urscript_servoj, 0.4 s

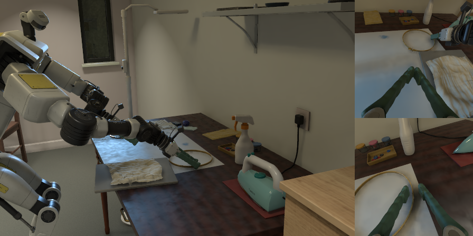R joints 81 45 -68 83 -18 -42 -91, 791 -380 762, 76 -7 -64, -9 -100 0, 27. L joints 85 -3 -84 94 -33 -80 -75, 563 -171 824, 72 -26 -64, -34 -94 0, 0. Torso joints 374. Camera 335 -1779 1379, 25 93 -27, 96 -27 -3
servoj([1.4099, 0.7906, -1.1851, 1.4573, -0.3069, -0.7406, -1.5957]) # right
rq_move(199) # right
servoj([1.4799, -0.0457, -1.4652, 1.6445, -0.5792, -1.4030, -1.3124]) # left
rq_move(255) # left
set_torso([0.374])

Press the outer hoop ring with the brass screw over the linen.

servoj([1.4090, 0.7860, -1.1881, 1.4503, -0.2991, -0.7386, -1.6004]) # right
